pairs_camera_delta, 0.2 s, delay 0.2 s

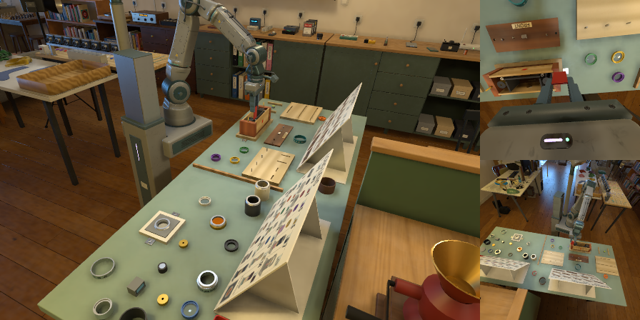R 63 -230 1310, -1 84 54, -42 48 -77, 29. Base. Camera 680, 2 -84 -54

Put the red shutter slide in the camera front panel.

position x=-19 y=-60 z=+78 rotation rx=+0.3 ry=-0.1 rz=+0.1 grip=-29 | base forward=+0 left=+0 turn_left=+0.0
